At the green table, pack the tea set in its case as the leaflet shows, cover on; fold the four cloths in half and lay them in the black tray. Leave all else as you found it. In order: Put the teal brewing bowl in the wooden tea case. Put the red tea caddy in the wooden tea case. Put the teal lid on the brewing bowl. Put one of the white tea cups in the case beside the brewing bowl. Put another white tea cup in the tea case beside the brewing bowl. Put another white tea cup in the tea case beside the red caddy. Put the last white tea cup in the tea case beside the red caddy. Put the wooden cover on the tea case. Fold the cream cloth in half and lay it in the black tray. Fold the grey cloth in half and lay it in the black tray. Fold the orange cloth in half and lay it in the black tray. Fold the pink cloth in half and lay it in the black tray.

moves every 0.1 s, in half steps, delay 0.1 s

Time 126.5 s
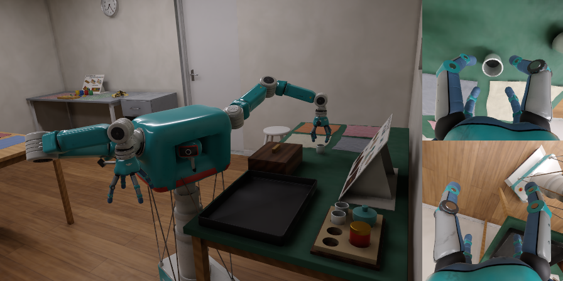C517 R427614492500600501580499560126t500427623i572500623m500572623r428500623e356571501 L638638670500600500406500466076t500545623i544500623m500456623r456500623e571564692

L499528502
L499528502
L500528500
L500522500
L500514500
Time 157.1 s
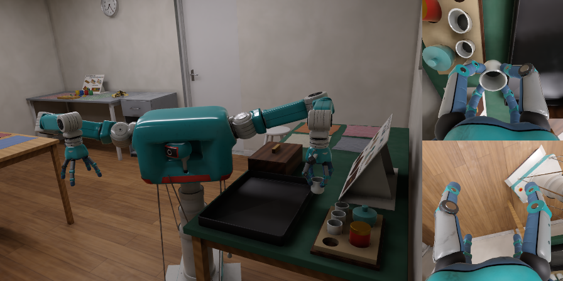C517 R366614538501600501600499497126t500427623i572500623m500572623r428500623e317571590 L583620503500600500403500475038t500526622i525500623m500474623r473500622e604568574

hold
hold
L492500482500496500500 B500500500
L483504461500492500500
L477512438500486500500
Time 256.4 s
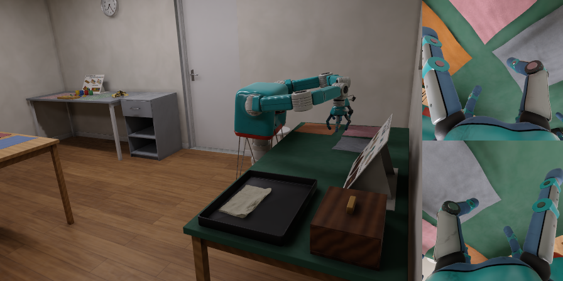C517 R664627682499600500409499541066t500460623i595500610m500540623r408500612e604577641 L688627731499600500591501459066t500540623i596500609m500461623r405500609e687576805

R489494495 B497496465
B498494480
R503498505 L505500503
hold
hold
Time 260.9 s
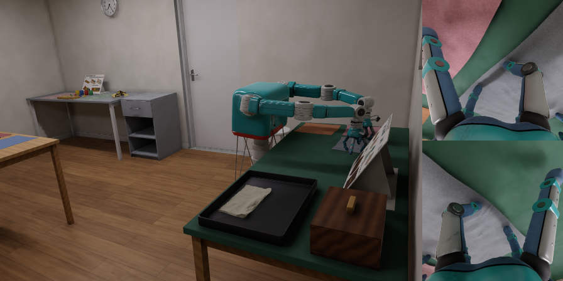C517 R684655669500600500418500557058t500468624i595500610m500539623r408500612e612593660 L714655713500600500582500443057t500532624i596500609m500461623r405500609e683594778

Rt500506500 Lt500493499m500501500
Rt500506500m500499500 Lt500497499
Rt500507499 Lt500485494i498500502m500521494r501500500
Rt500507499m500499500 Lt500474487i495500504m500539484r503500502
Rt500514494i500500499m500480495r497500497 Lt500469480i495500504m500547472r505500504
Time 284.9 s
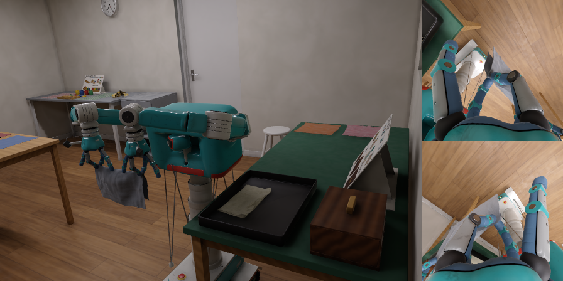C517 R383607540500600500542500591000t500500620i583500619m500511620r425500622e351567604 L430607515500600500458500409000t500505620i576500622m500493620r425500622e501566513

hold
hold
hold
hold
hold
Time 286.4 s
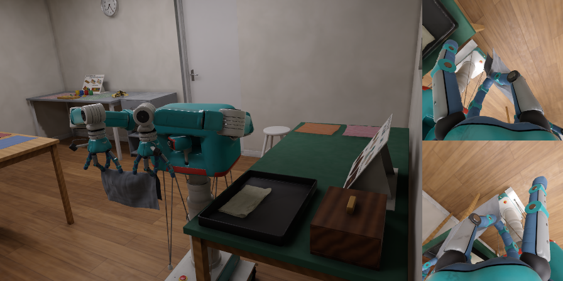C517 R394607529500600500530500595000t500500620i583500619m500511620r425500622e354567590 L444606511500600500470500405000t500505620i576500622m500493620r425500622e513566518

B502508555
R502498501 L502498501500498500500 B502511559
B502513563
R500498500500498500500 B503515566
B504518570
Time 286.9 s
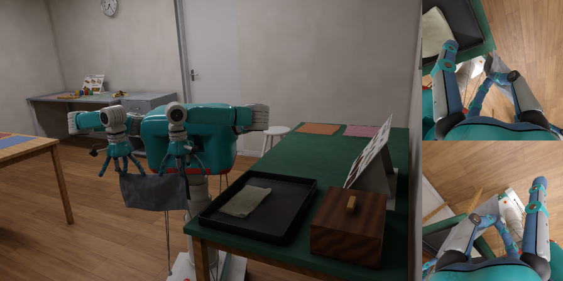C517 R418607514500600500506500600000t500500620i583500619m500511620r425500622e364567565 L470607508500600500494500400000t500505620i576500622m500493620r425500622e536566530

R502498499 B505521572
B505524573
L502496501 B506527571
B507530572
B508533566
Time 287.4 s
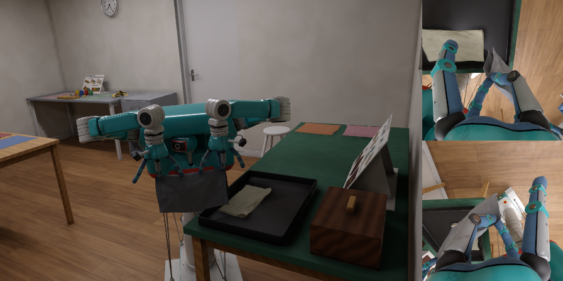C517 R454607502500600500474500597000t500500620i583500619m500511620r425500622e386567534 L506606513500600500526500404000t500505620i576500622m500493620r425500622e560566554

B507536559
L498498499 B506539556
B506542553
B506545551
B505548548
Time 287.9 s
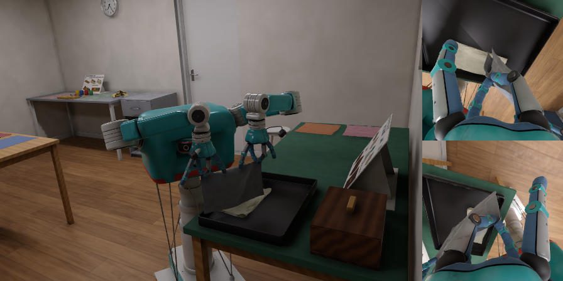C517 R492607499500600500446500584000t500500620i583500619m500511620r425500622e418567509 L538606525500600500554500416000t500505620i576500622m500493620r425500622e577566582

B504550543
B504553538
B503556535
R500498500 B502558530
B502560524
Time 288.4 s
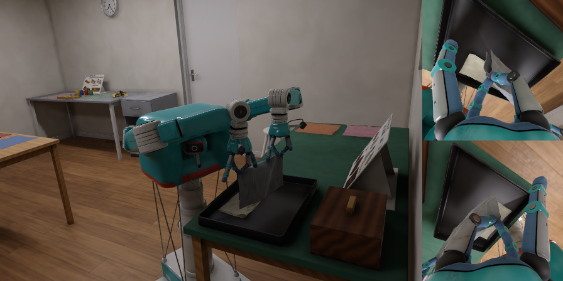C517 R521607504500600500427500569000t500500619i583500619m500510620r425500622e448567496 L559607540500600500573500431000t500505620i576500622m500493620r425500622e584566606

B501562517
B500564510
B500566504
B499567496
B497568489
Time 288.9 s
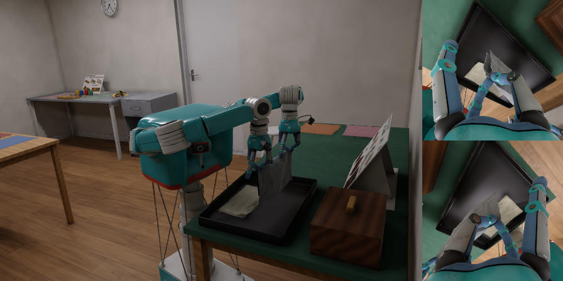C517 R536607508500600500420500559000t500500619i583500619m500510620r425500622e467567491 L569607549500600500581500441000t500505620i576500622m500493620r425500622e586566619

R494496500
hold
R503498505500500500500
hold
hold
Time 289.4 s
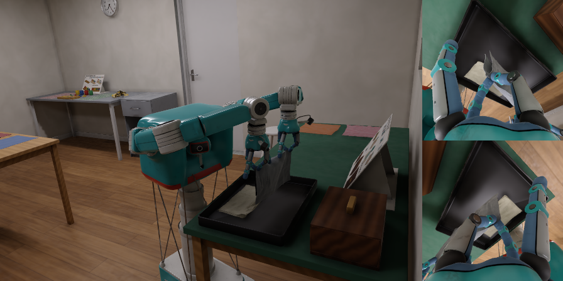C517 R536606510500600500419500559000t500500619i583500619m500510620r425500622e464567491 L569606550500600500581500441000t500505620i576500622m500493620r425500622e586566618

L497498497500502500500
hold
L493494502
hold
R505498505
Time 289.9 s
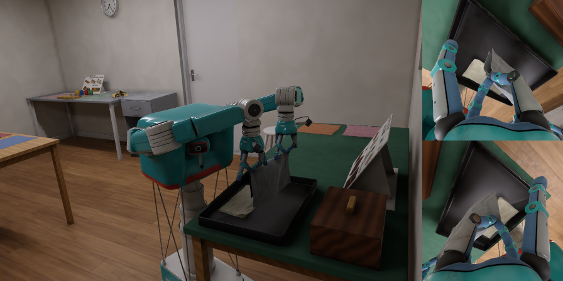C517 R530607506500600500423500563000t500500619i583500619m500510620r425500622e459567492 L565606545500600500577500436000t500505620i576500622m500493620r425500622e586566613

R500498500 L500498500 B500501490
R490498491500502500500 L492498490500502500500
R477496484501504498500 L483496479501504498500
R503498505500500500500 L501496504500500500500
R516492519 L510494523
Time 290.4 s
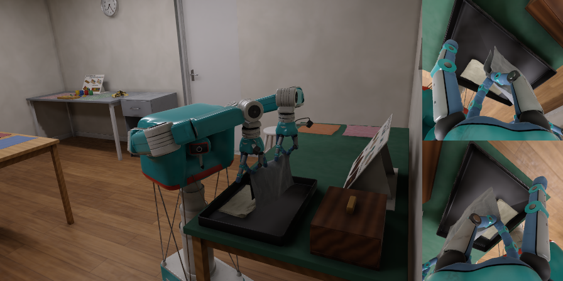C517 R529607504500600500424500565000t500500619i583500619m500510620r425500622e458567490 L565607542500600500576500435000t500505620i576500622m500493620r425500622e585566611

R508496508500496500500 L505496514500498500500
R499504504500496500500 L496504509500496500500
R496508509500496500500 L488508515500494500500
R490512514500492500500 L479512526500492500500
R485520519500488500500 L471520532500488500500
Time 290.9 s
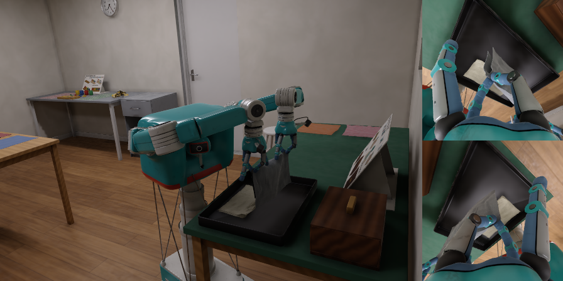C517 R531608508500600500421500561000t500500619i583500619m500510620r425500622e461568491 L564608548500600500579500439000t500505620i576500622m500493620r425500622e587566616

R488524522500488500500 L468524535500486500500
R490524522500486500500 L470524538500486500500
R491520520500488500500 L473520534500488500500
R492514516500492500500 L479514526500492500500
R495506511500494500500 L488508515502496501500
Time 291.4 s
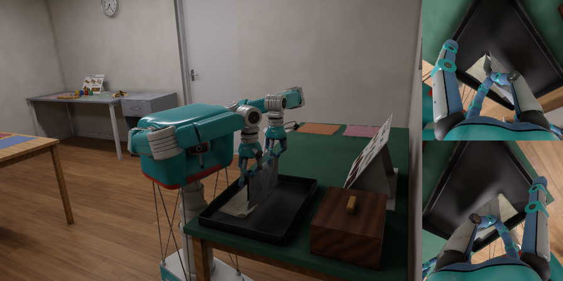C517 R528615513500600500414500552000t500500619i583500619m500510620r425500622e459571490 L557614557500600500586500448000t500505620i576500622m500494620r425500622e590568621

hold
R498498501
L498496501
hold
hold
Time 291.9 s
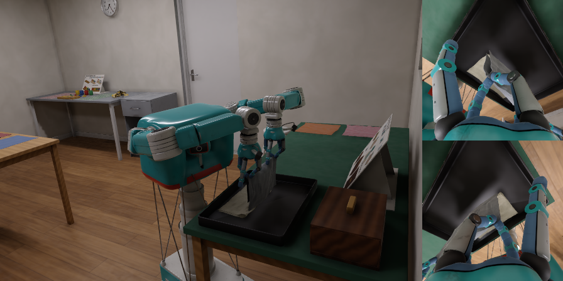C517 R527615514500600500413500550000t500500619i583500619m500510620r425500622e459572489 L556615558500600501586501449000t500505620i576500622m500494620r425500622e591569622

hold
hold
hold
hold
hold
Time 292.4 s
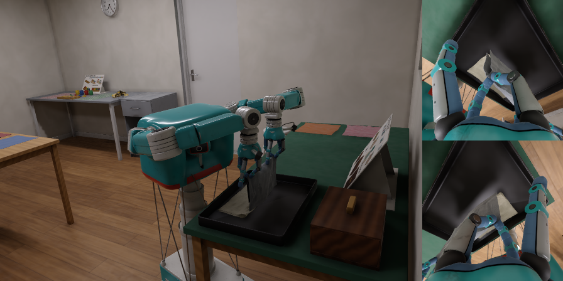C517 R527615514500600500413500550000t500500619i583500619m500510620r425500622e459572489 L556615558500600501586501449000t500505620i576500622m500494620r425500622e591569622

hold
R497502503 L498502501
R497508503 L497508503
R495514503 L495514503
R495516503 L495516503
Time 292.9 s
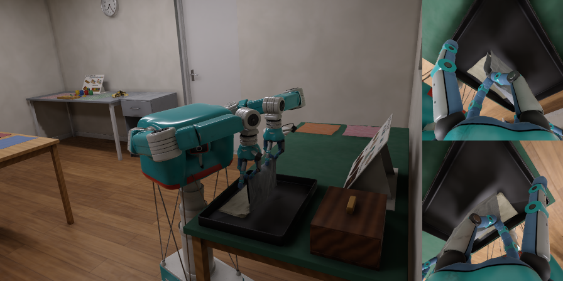C517 R527618514500600500413500550000t500500619i583500619m500510620r425500622e459573489 L555617559500600501586501449000t500505620i576500622m500494620r425500622e591570622

R495518503 L495518503
R499518502 L498518501
R504516499 L504516499
R507514496 L509514496
R512512493 L512512495
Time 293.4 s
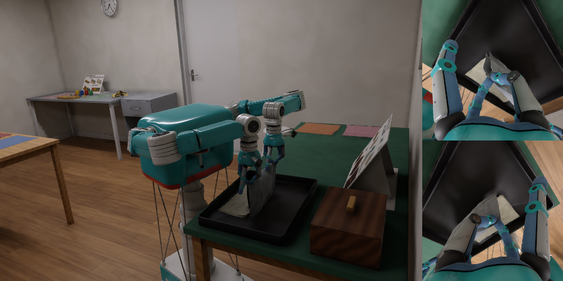C517 R527622514500600500413500550000t500500619i583500619m500510620r425500622e459575489 L556622558500600501586501449000t500505620i576500622m500494620r425500622e591572622

R515510491 L514510493
R514508493 L515508491
R512510495 L512510493
R507514496 L507514498
R500516500 L500516500498498499500
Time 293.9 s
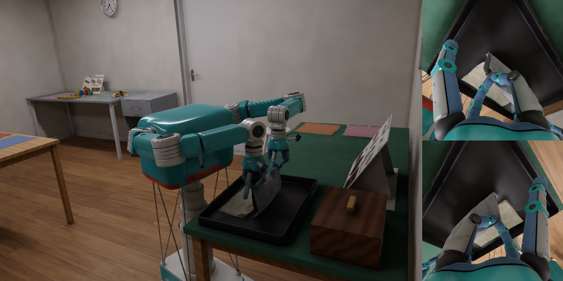C517 R531626512500600501413500550000t500500619i583500619m500510620r425500622e461577490 L559626556500600501586501449000t500505620i576500622m500494620r425500622e592574622

R495516503 L495516503
R493516504 L493516504
R493512504 L493514504
R495508505 L493508504
R495502503
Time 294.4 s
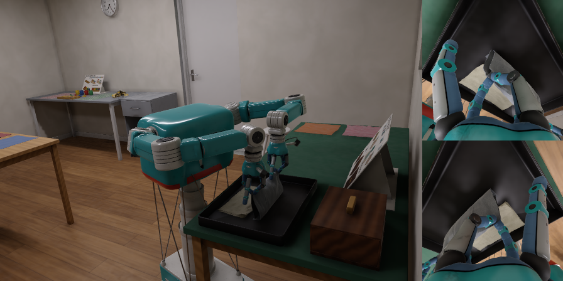C517 R530631512500600501413500550000t500500619i583500619m500510620r425500622e461580489 L558631557500600500586500450000t500505620i576500622m500494620r425500622e592577622

hold
L499498502
hold
hold
hold
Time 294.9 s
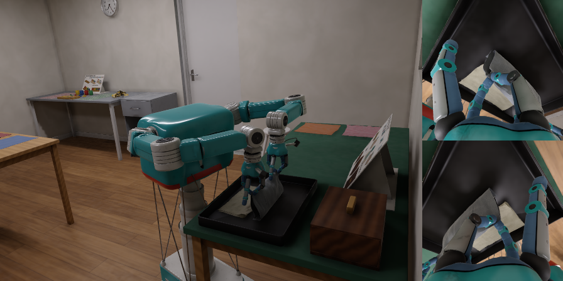C517 R530631512500600501413500550000t500500619i583500619m500510620r425500622e461580489 L558631557500600500586500450000t500505620i576500622m500494620r425500622e592577622

L498492501
L495488503
L493486504
L490486506
L488492507
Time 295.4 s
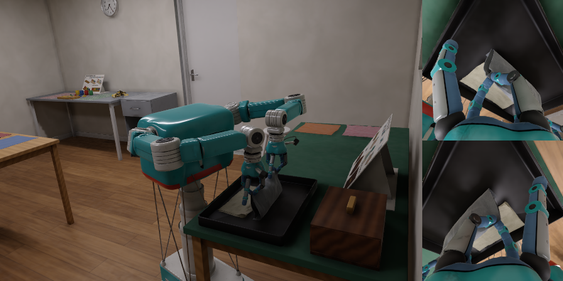C517 R530631512500600501413500550000t500500619i583500619m500510620r425500622e461580489 L557630557500600500587500450000t500505620i576500622m500494620r425500622e592577622

L485496509
L485498511
L485496509
L488496507
L490498506
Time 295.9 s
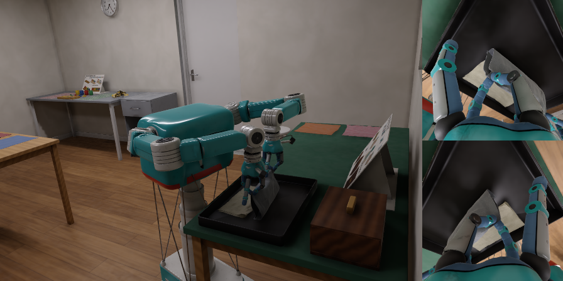C517 R530631512500600501413500550000t500500619i583500619m500510620r425500622e461580489 L554629559500600500586500450000t500505620i576500622m500494620r425500622e592576622

hold
hold
hold
hold
hold
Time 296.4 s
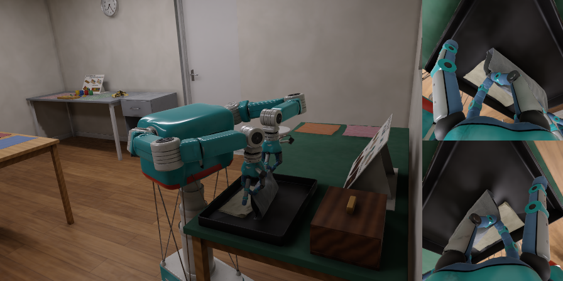C517 R530631512500600501413500550000t500500619i583500619m500510620r425500622e461580489 L553629560500600500586500450000t500505620i576500622m500494620r425500622e592576622

R502502499 L498504501
R507506498 L499512502500498500500
R512510495 L507516496
R517512492498498501500 L517514492
R517514490 L520512489
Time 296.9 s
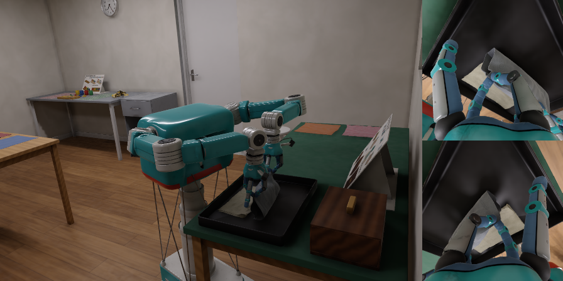C517 R532634511500600500413500550000t500500619i583500619m500510620r425500622e462581489 L554632559499600500587500450000t500505620i576500622m500494620r425500622e592577622

R517514490 L521514489
R515516491 L520516489
R515516491501500498500 L519516490
R515516491 L519518490
R515516491 L519518490
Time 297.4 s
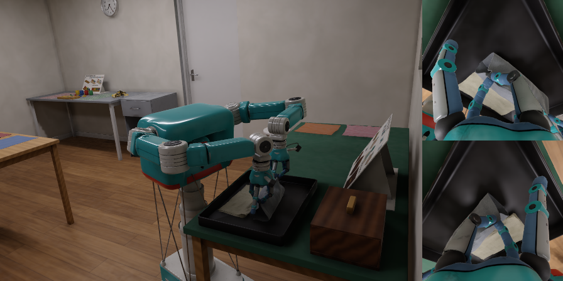C517 R537639508500600500413500550000t500500619i583500619m500510620r425500622e465584491 L560637556499600500587500450000t500505620i576500622m500494620r425500622e593580621

R517516492 L517518490
R517516492 L517518490
R515516491 L517518490
R515514491 L519518490
R514514493 L519518490
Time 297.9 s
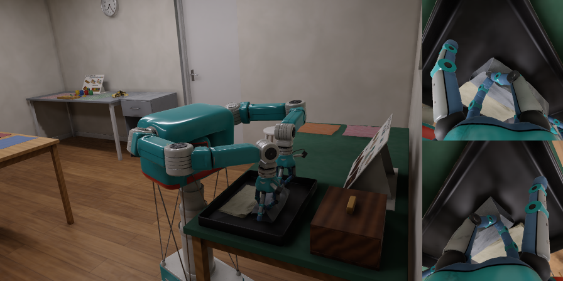C517 R541644506500600500413500550000t500500619i583500619m500510620r425500622e469587494 L565643553499600500587500450000t500505620i576500622m500494620r425500622e593584621

R515516491 L517518490
R515516491 L517518490
R515514491 L517516490
R512510493 L514514493
R509506496 L509508496
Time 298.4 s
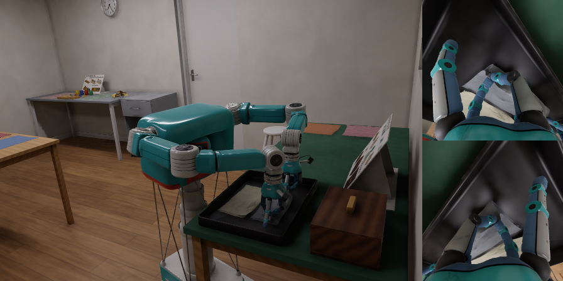C517 R546649503500600500413500549000t500500619i583500619m500510620r425500622e473590497 L571649550499600500587501450000t500505620i576500622m500494620r425500622e592588619

R504502499 L504502499
hold
L500498500
hold
hold
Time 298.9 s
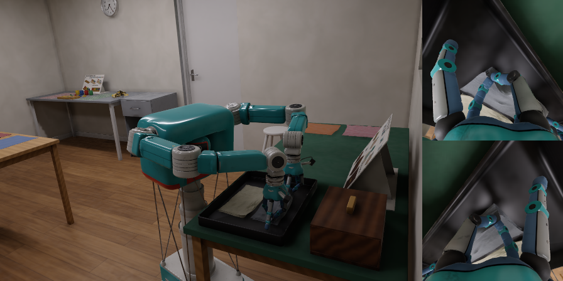C517 R547650503500600500413500549000t500500619i583500619m500510620r425500622e474591498 L571650549499600500587500450000t500505620i576500622m500494620r425500622e592588619

hold
hold
hold
R499496502
hold
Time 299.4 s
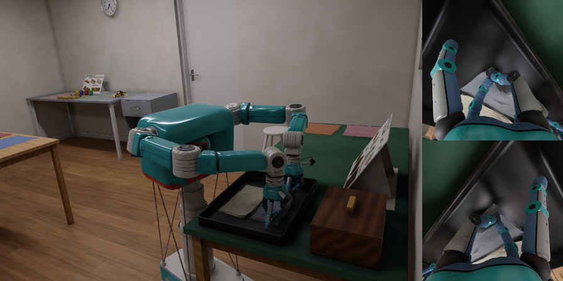C517 R547650503500600500413500549000t500500619i583500619m500510620r425500622e474590498 L571650549499600500587500450000t500505620i576500622m500494620r425500622e592588619

hold
R498496501
R500496500t500518483i503500498m500470474r498500499 Lt500480483i502500499m500531471r498500499
Rt500497497i504500497m500490492r490500495 L502496501t500501496i509500495m500509491r491500495
R502494501t500470504i508500494m500520503r485500491 L504494499t500527503i513500493m500477502r483500490
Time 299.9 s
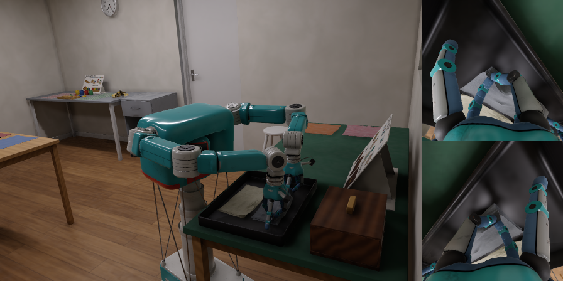C517 R547650503500600500413500550000t500500619i583500619m500510620r424500621e474590498 L571650549499600500587500450000t500505620i576500621m500494620r424500621e592588619

R504494499t500461504i513500490m500532503r483500489 L502494499t500535504i516500490m500464504
Rt500464503m500534504 L502496499t500533504i513500491m500462505r489500493
R502496499t500481500m500520501r492500494 L502496499t500517501i509500493m500478502r493500495
R503494497t500494500i503500497 L502494499t500505500r495500496
R502494499i502500498m500502500 L502494499m500498500
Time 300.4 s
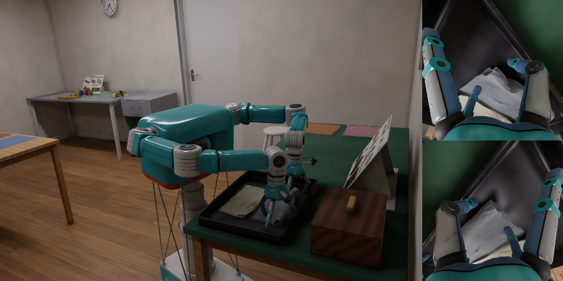C517 R548649502500600500413500549069t500458623i595500609m500541623r405500610e475590499 L573649548500600500587500450070t500542624i595500609m500459623r405500610e592588619

R504486499i501500499 L504488499
R505472497 L504476499
R504452499500502500500 L504460499
R502434501 L502446499
R494430507500508500500 L502442501500504500500
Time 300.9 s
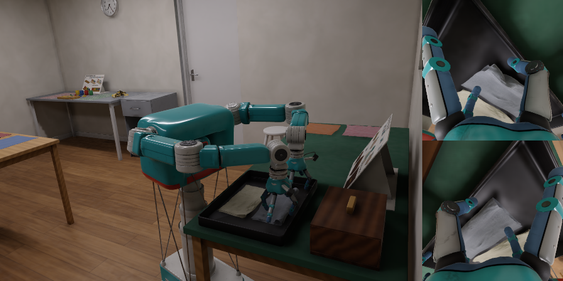C517 R549642501500600500413500550070t500458623i596500608m500542623r404500609e476587500 L574643548500600500587500450070t500542624i596500608m500458623r404500609e592586619

R482434520500518500500 L499446504500512500500
R469444533500522500500 L497450510500516500500
R460456543500522500500 L495456519500520500500
R454468550500520500500 L494458530498522499500
R451476553500516500500 L491462535500520500500
